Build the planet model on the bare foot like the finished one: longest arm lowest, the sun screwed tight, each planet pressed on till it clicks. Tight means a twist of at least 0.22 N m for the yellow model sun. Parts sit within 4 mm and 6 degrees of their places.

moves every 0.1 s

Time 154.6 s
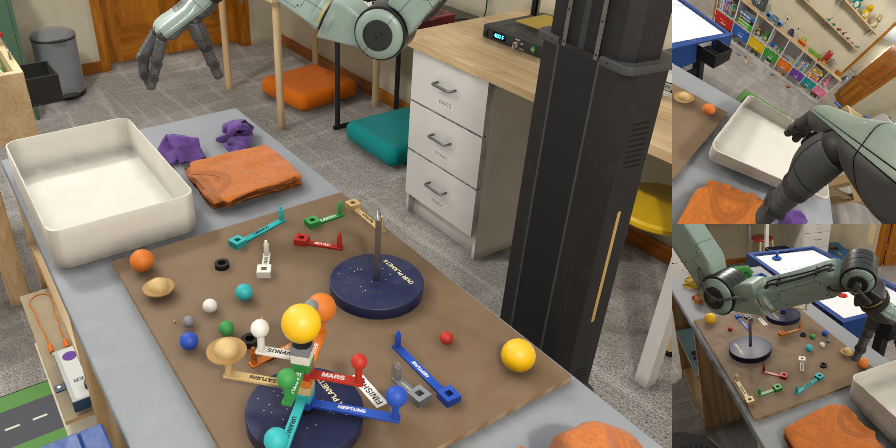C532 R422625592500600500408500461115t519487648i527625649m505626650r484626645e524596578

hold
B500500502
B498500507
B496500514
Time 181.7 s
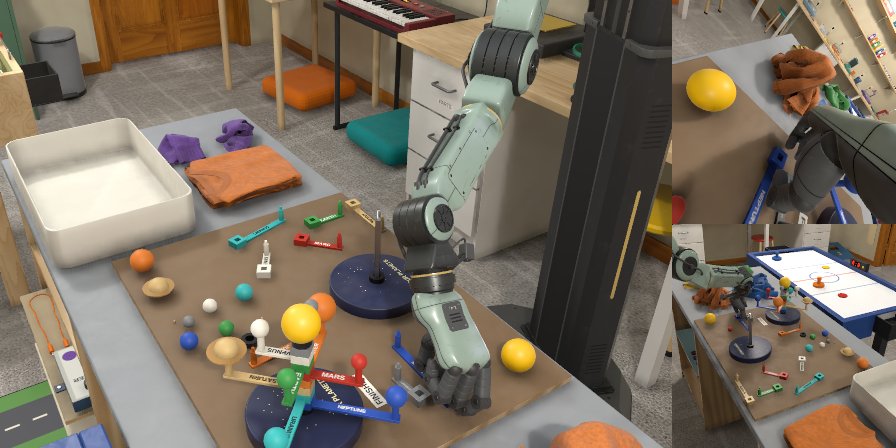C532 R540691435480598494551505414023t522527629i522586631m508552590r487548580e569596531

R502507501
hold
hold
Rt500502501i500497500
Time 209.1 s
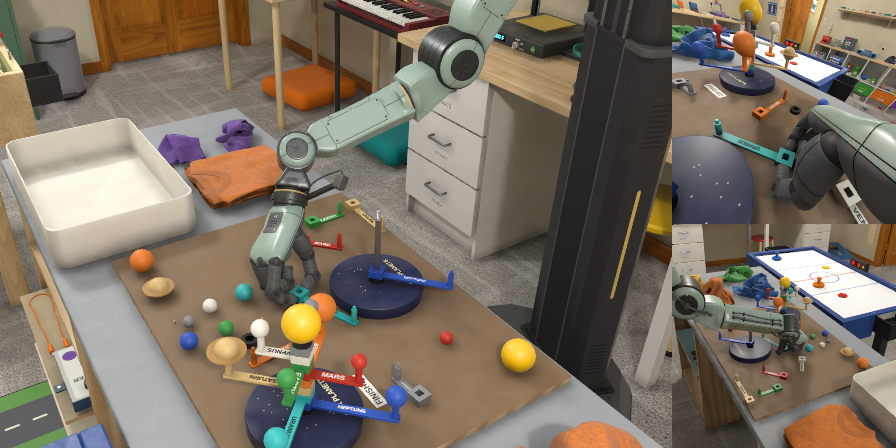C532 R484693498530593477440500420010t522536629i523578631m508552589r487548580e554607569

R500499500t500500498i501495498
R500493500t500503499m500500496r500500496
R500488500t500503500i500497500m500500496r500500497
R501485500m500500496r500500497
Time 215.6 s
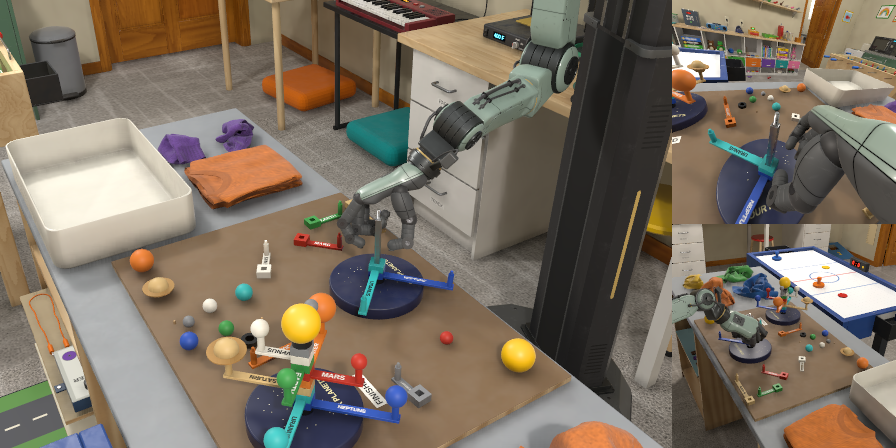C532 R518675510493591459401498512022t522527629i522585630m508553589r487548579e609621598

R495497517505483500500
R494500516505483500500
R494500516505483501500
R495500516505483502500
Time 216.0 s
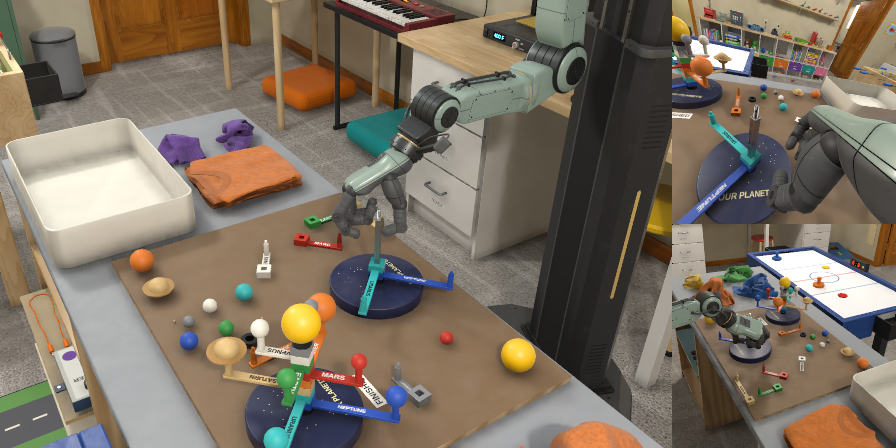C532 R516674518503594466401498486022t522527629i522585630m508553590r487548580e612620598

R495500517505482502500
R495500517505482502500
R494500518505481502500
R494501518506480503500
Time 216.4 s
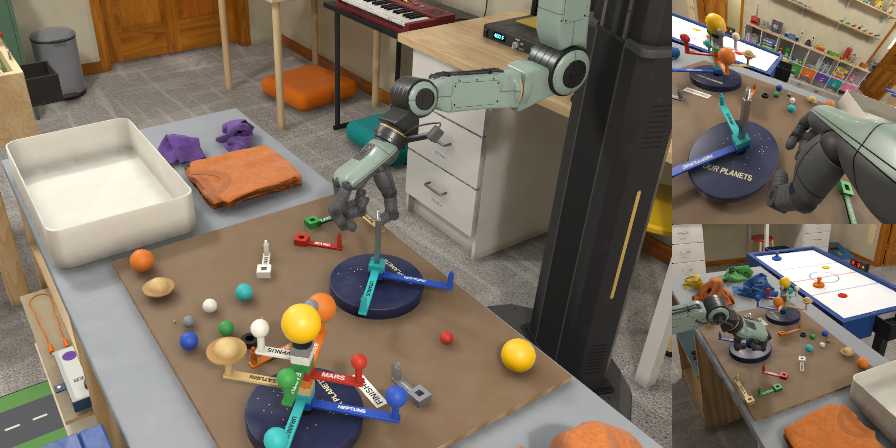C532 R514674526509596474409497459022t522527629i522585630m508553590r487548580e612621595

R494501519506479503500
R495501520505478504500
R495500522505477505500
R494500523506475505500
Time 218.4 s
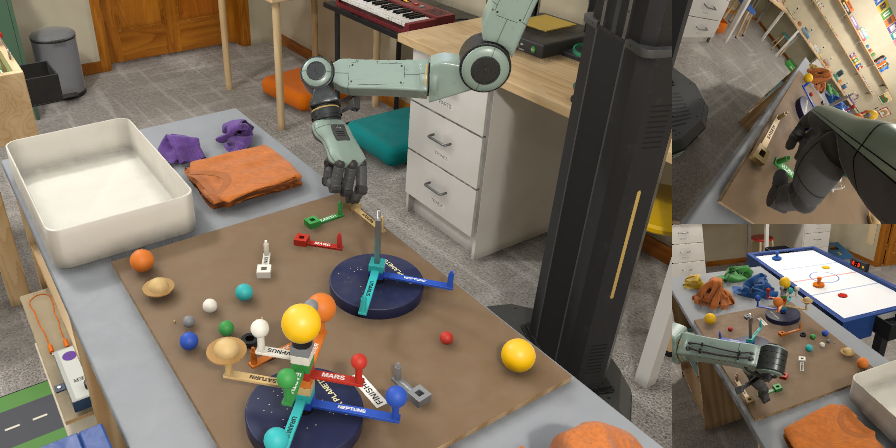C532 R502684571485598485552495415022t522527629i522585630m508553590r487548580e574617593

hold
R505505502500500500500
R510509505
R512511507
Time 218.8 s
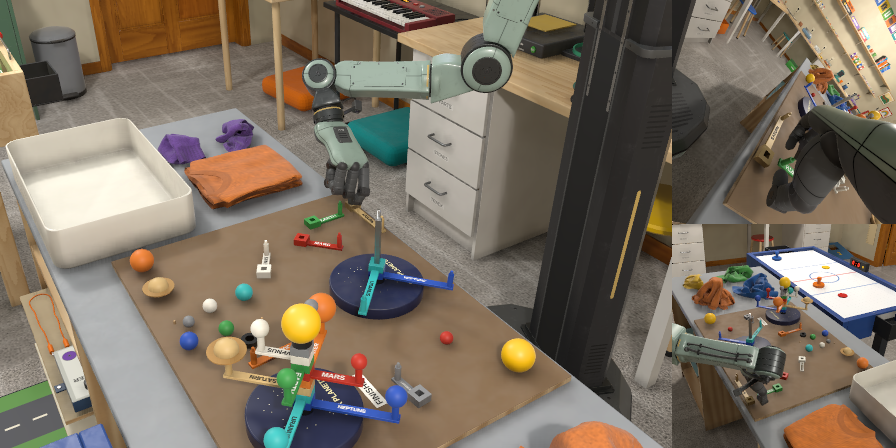C532 R503686572485598485553495415022t522527629i522585630m508553590r487548580e576618593

R511513507
R509513504
R505510502
R501505501
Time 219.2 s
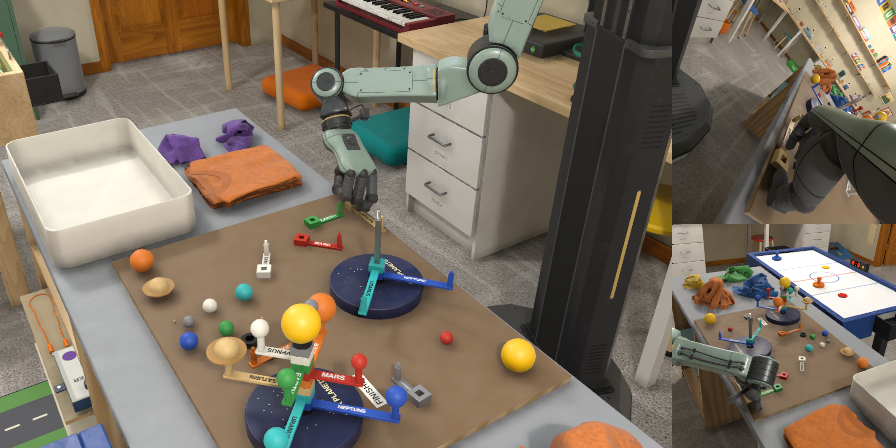C532 R508692575485598485553495415022t522527629i522585630m508553590r487548580e579619593

hold
Ri500500501
hold
Rt500502500i500499501
R500501500t500505500i500496500
Rt500508500i501492500
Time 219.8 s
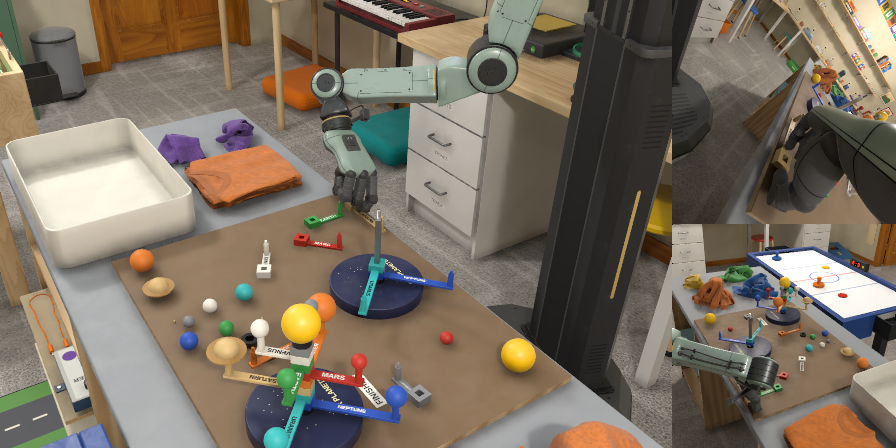C532 R508692575485598485553495415020t522529629i523584630m508553590r487548580e579619593

Rt500510500i501490500
Rt500499500i500499500
Rt500500498i500499499m500500498r500500498
Rt501504497i501496498m500499496r500500496
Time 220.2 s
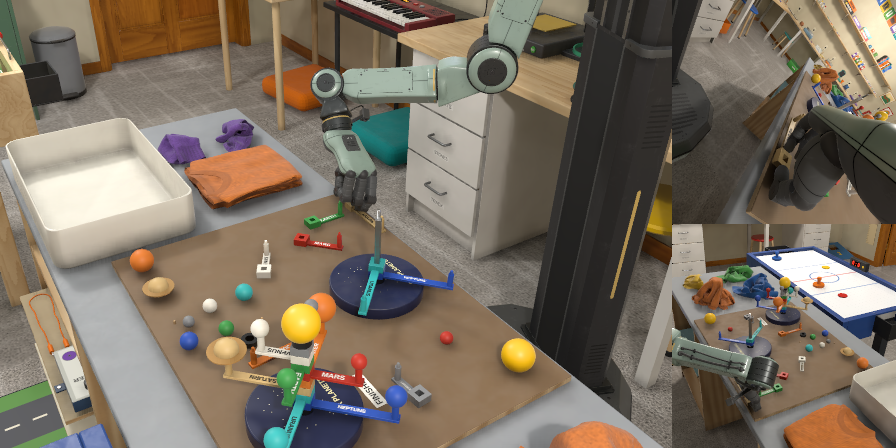C532 R508692575485598485552495415013t522533628i523578629m508553589r487549579e579619593

Rt501507497i501494497
R500499500t501505498i501495498m500500496r500500496
R500494500t501506499i501494499m500500496r500500497
R500488500t500503500i500496500m500500496r500500497
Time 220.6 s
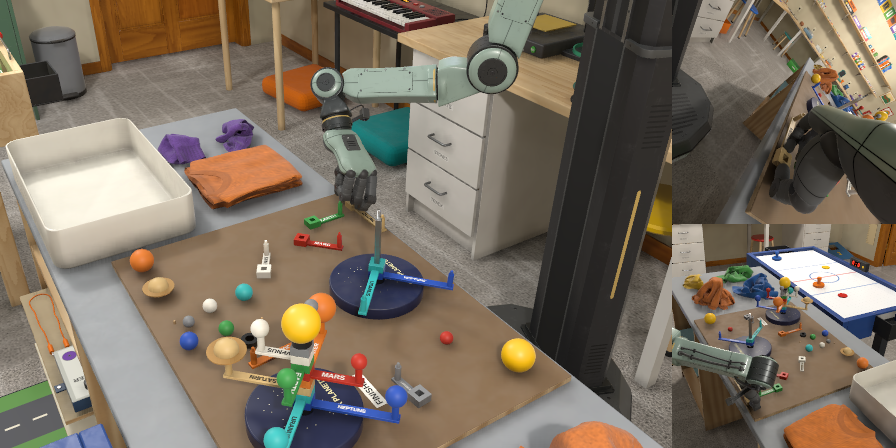C532 R508691575485598485552495415009t522536628i524576629m508552584r487549574e579619593

R500484500t500502500i500497500m500500496r500501497
R501484500m500500496r500501497
R500491500t500504499i501496499m500500496r500501497
R500498500m500501497r500501497
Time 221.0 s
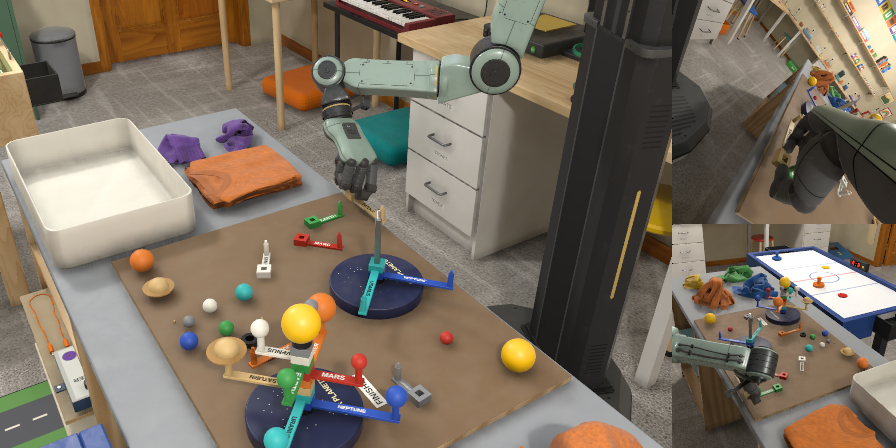C532 R508685575485598485552495415010t522535628i523576630m508552579r487550571e580619593

hold
R500500500m500502499r500501498
R500499499r500501499
R501497495500505500500
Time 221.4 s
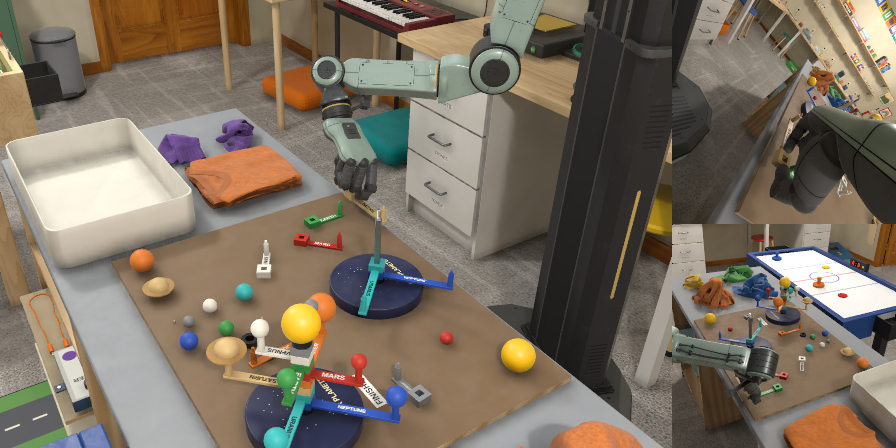C532 R508685575485598485552495415010t522536628i524576630m508554576r487551568e580619593

R503494490499511500500
R504492483499518500500
R505492477499525500500
R506498474499528500500t501505498i501495497
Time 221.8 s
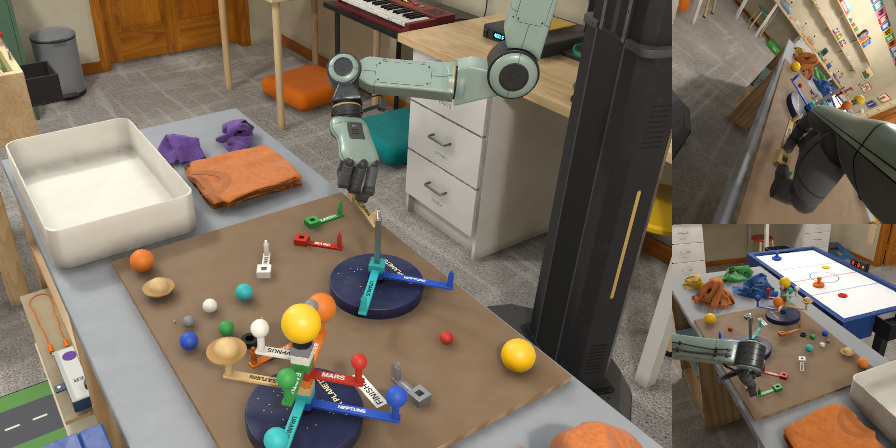C532 R509682568482598489528494404010t522536628i524576630m508554576r487551568e591621591

R506505474498528500500t501506498i501494497
R506513477498525501500t501507497i501493497
R505520481498521501500t501508497i501492497
R502521489499513501500t501509497
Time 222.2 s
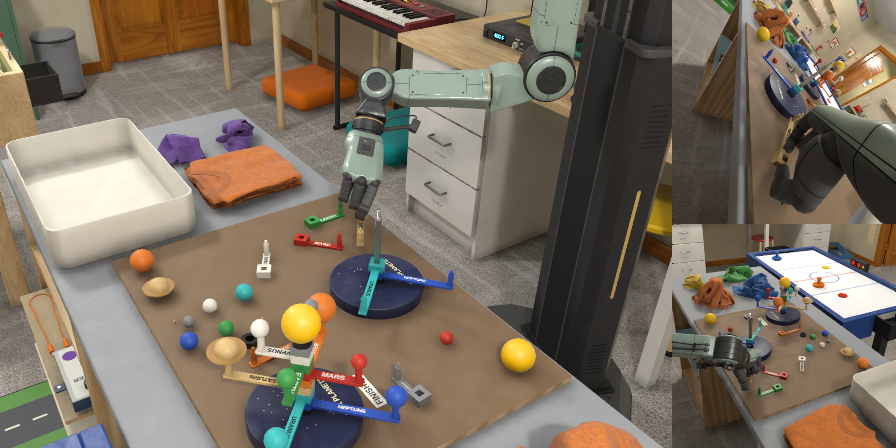C532 R511686559479598494494493400010t522536628i524576630m508554576r487551568e606621590

R501517497i501491496m500500499
R500510500
Rt501508497i501492497
Rt501507497i501493497
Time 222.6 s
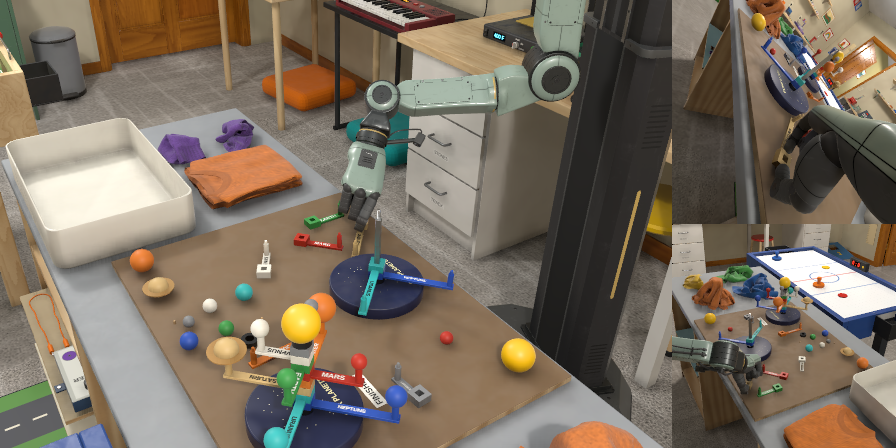C532 R512692557478597495486492401010t522536628i524576630m508554575r487551568e608621590

Rt501506498i501494498
Rt501504499i501496499
Ri501496498
Rt500502499i500498499
Rt499500500i500499500
Rt500499500i499500500
Ri500501500
Rt500498500
Ri500501500
Rt500494501i499505500m500500501r500500501
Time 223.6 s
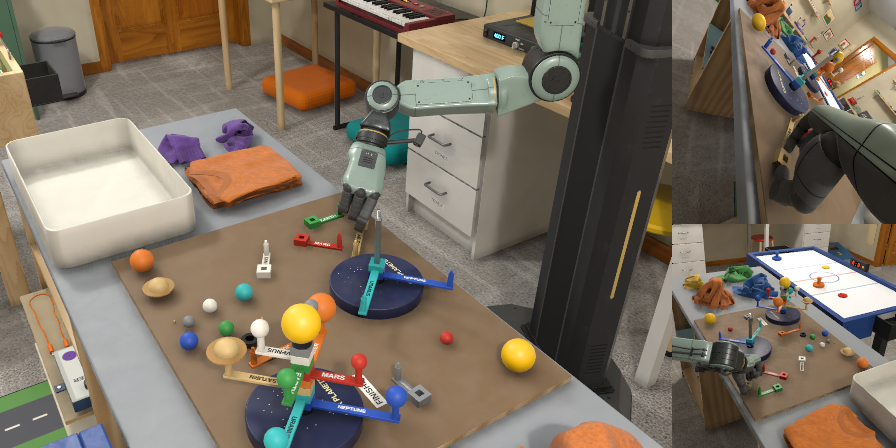C532 R512692557478597495486492401013t522533628i523578630m508554575r487551568e608621590

Rt500494501i499509500m500499506r500498506
Rt500496500i499509500m500499507r500499506
Rm500500507r500499507
Ri500501500m500500507r500499506
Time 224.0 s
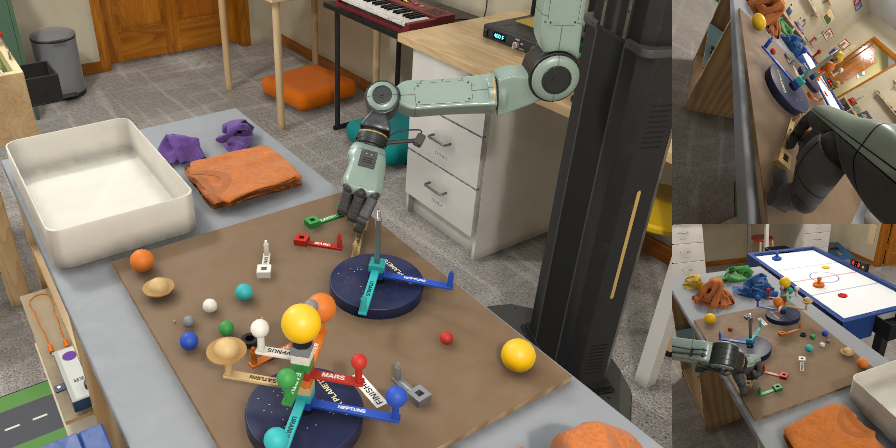C532 R512692557478597495486492401023t522528629i522587630m508553583r487550574e608621590

Ri500498500m500499506r500499505
R500495500m500499504r500499503
R500486500m500500502
R498482500499500496500
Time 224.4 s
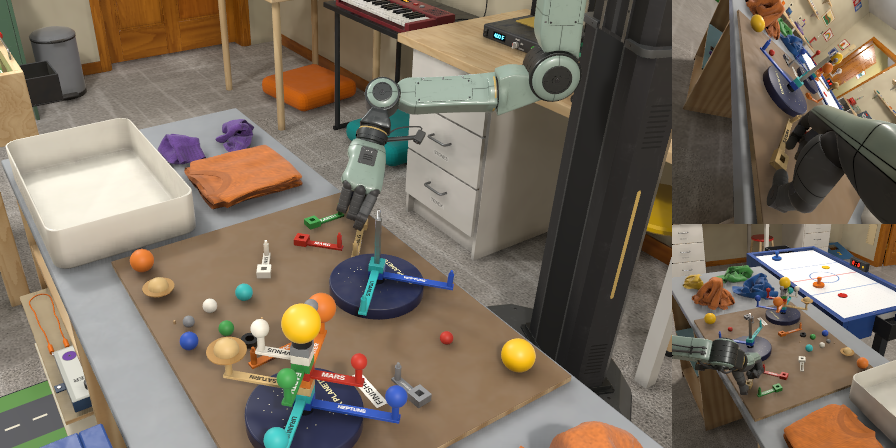C532 R511690557478597495486492401022t522528629i522586630m508552589r487548579e608621590

R495484501498500488500
R491490502498499481500
R488497502498499476500
R488500502498499475500
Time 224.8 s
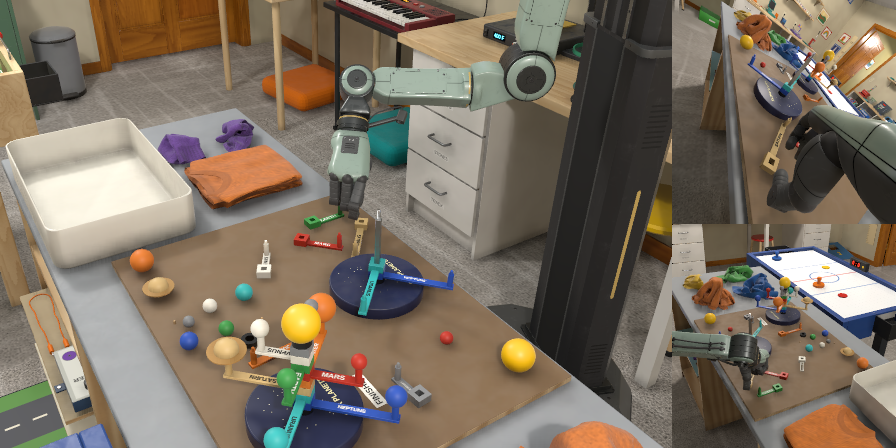C532 R509685557504600492485493401022t522528629i522585630m508553589r487548579e592621590

R489501502498499476500
R491501501498499480500
R494500501499499485500
R497500501499499491500
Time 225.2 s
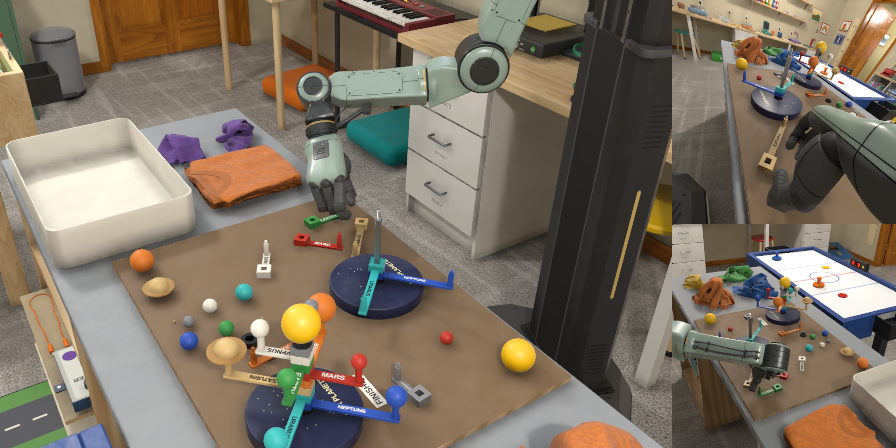C532 R507685558534594490485495401022t522528629i522585630m508553589r487548579e571617591

R499500500500500497500
hold
hold
hold
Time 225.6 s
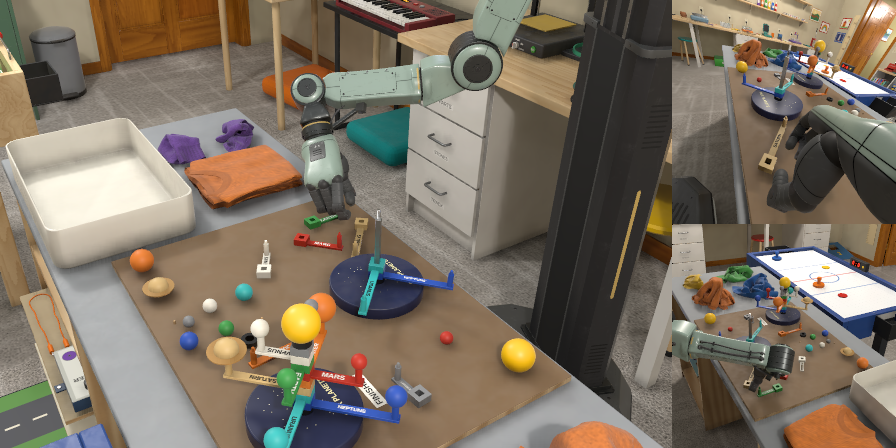C532 R507685558537593490485495401022t522528629i522585630m508553589r487548579e569616591

R504504499
R510508498
R514511497
R513513497
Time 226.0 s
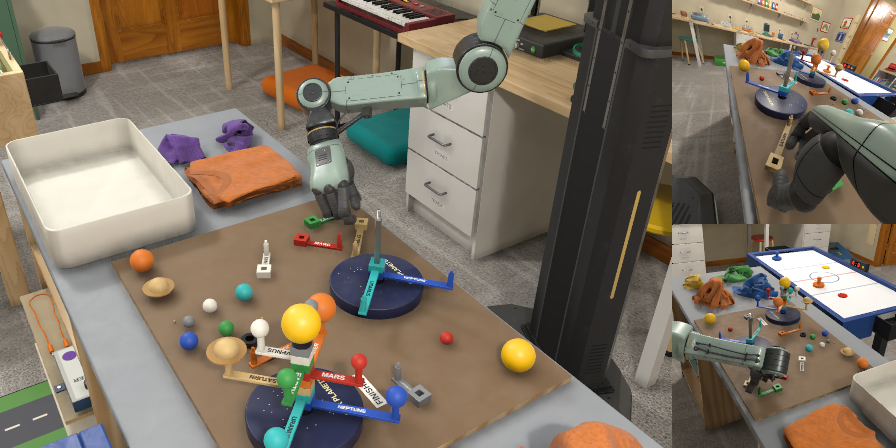C532 R510688557537593490485495401022t522528629i522585630m508553589r487548579e573617591

R509512498
R505510499
R501506499
hold
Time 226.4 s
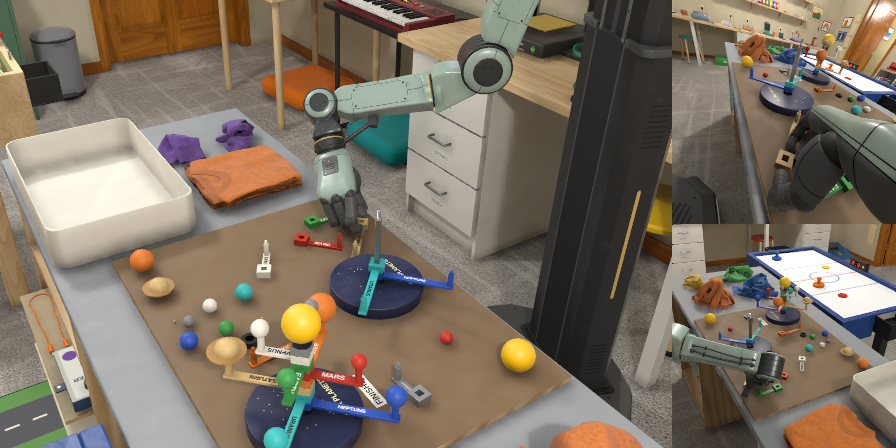C532 R513692556537593490485495401022t522528629i522585630m508553589r487548579e574617591

hold
hold
Rt500503500i500497500
Rt501506500i501493500
Rt500509500i501491500
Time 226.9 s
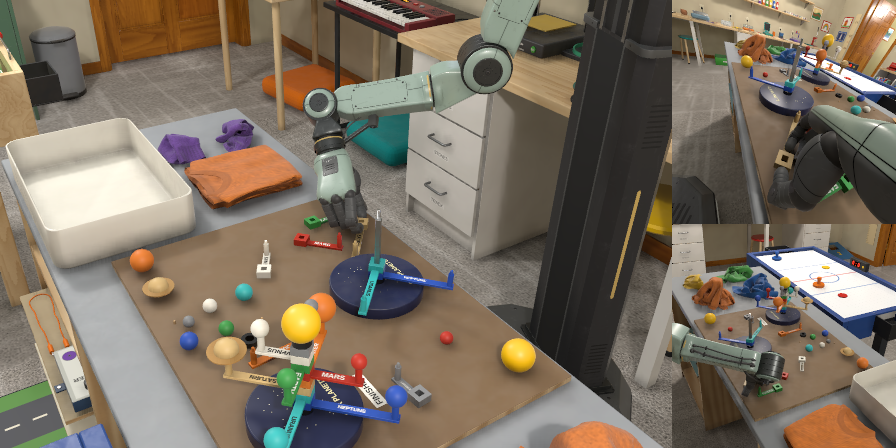C532 R513692556536593490485495401017t522531629i523582630m508553589r487548579e574617590

Rt500502500i500500501
Rt500501499i500498499m500500499r500500499
Rt501504497i501495497m500500496r500500496
Rt501508496i502491496
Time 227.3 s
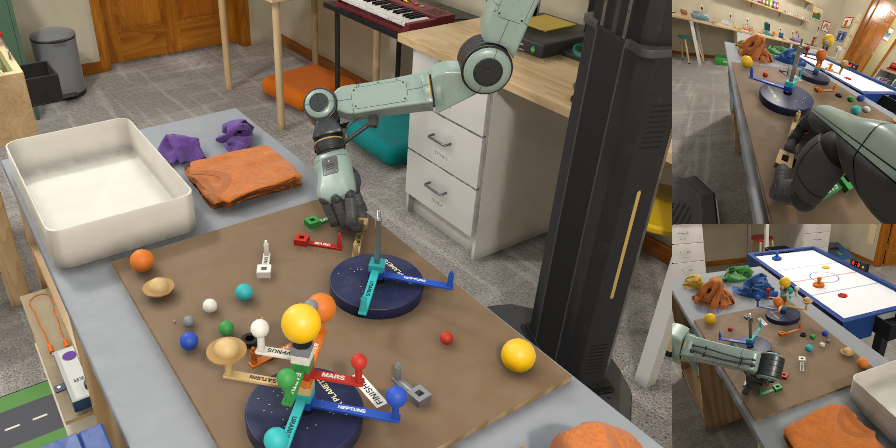C532 R513692556536593490485495401011t522535628i523577629m508553587r487548578e574617590

Rt501507498m500500496r500500496
R500496500t501508498i501492498m500500496r500500497
R500490500t500507498i500494498m500500496r500500497
R500486500t500503499i500496499m500500496r500501497
